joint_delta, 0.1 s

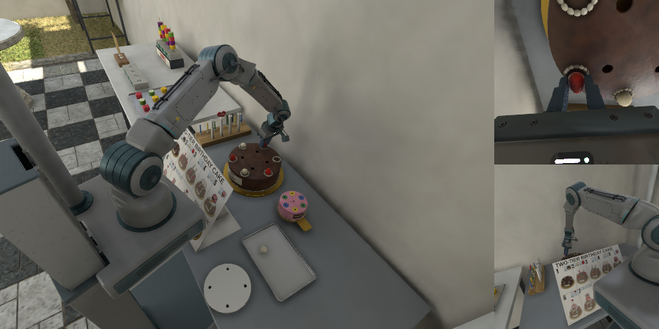R joints -14 63 -23 80 52 49 62, 670 58 115, 4 29 -96, -99 13 0, 23. Torso joints 608. Base. Camera -86 -489 882, 54 46 -70, 69 -72 6

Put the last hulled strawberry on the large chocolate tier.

R502507502496502497499511 B500500500
